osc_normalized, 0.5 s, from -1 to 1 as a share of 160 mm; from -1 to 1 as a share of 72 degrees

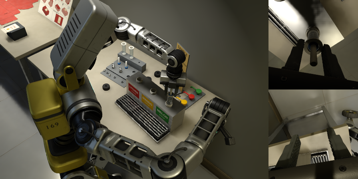R 449 -340 244, 0 0 -100, -96 -29 0, 50. L 466 -44 230, 0 0 -100, 83 -56 0, 33. Base. Camera -2 -694 1062, 28 64 -72, 92 -40 0

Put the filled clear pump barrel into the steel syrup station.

[0.000, 0.000, 0.000, 0.000, 0.000, 0.000, 0.10, -0.003, 0.001, -0.297, 0.000, 0.000, 0.000, 0.48, 0.000, 0.000, 0.000]
